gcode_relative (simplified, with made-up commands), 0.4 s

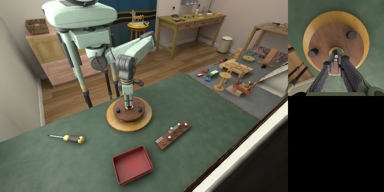R 603 16 93, 0 0 -100, 90 -44 0, 8. Base. Camera 1083 -218 619, -61 43 -67, 56 83 2

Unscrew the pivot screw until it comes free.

G91 G1 X-0.2 Y-0.3 Z0.1 A-0.1 B-0.2 C29.7 S8.5
